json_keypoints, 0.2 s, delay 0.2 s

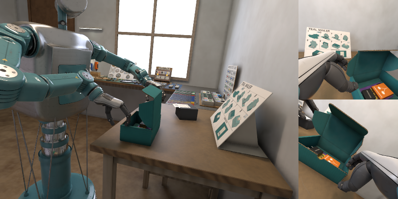R 455 -108 880, 23 17 -96, 97 -1 24, 52, tips 15 13 124, 22 80 125, 4 81 126. L 533 139 941, 12 -76 -64, -99 -7 -12, 52, tips 15 -14 124, 21 -81 125, 4 -80 125. Base. Camera 746 -730 1152, -26 94 -23, 96 28 8
{"right": {"points": [426.4, -128.5, 994.5, 419.5, -107.9, 871.1, 489.6, -108.4, 888.2], "thumb": [15.2, 13.3, 124.3], "index": [21.5, 80.3, 125.0], "middle": [4.1, 80.6, 125.5]}, "left": {"points": [518.4, 230.0, 1017.4, 497.7, 136.6, 936.5, 569.1, 141.4, 944.8], "thumb": [14.6, -13.5, 124.4], "index": [21.0, -81.2, 125.1], "middle": [3.9, -79.9, 125.3]}, "base": [0.0, 0.0, 0.000]}

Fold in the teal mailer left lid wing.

{"right": {"points": [429.0, -129.0, 986.4, 417.7, -108.3, 863.1, 490.0, -108.7, 878.5], "thumb": [14.5, 14.0, 123.8], "index": [21.5, 80.5, 125.0], "middle": [3.3, 84.3, 128.1]}, "left": {"points": [482.3, 183.1, 1014.8, 474.7, 94.5, 926.5, 544.0, 98.5, 946.0], "thumb": [15.1, -13.5, 124.9], "index": [20.8, -79.6, 125.1], "middle": [3.9, -80.1, 125.3]}, "base": [0.2, 0.1, 0.000]}
